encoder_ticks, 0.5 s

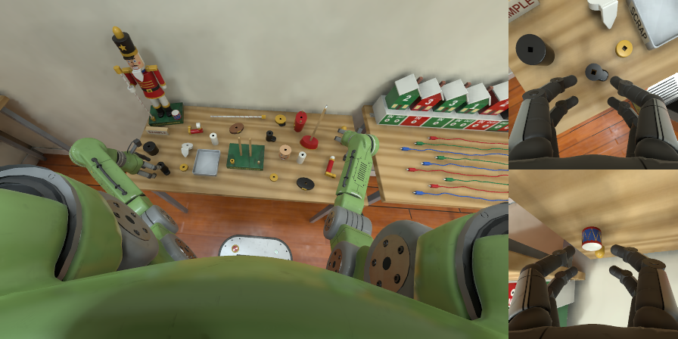R joints 20 -1 32 61 17 -56 -79, 644 -393 67, 66 -21 -72, 30 96 0, 51, tips 18 -34 146, 18 34 146, -18 34 146, -18 -34 146. L joints 51 -12 50 64 62 -122 55, 410 469 86, 30 -17 -94, -49 -87 0, 48, tips 18 32 147, 18 -32 146, -18 -32 146, -18 32 146. Torso joints 700. Base. Camera 93 6 805, 43 3 -90, 8 -100 0
2276,2038,2413,2740,2247,1411,1151,51,18,-34,146,18,34,146,-18,34,146,-18,-34,146,2628,1913,2618,2780,2753,659,2675,48,18,32,147,18,-32,146,-18,-32,146,-18,32,146,700,0,0,2048

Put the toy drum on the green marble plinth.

2270,2136,2339,2641,2200,1507,1153,31,18,-21,146,18,22,146,-18,22,146,-18,-22,146,2628,1912,2618,2781,2754,659,2675,49,18,33,147,18,-32,147,-18,-32,147,-18,32,147,700,0,0,2048
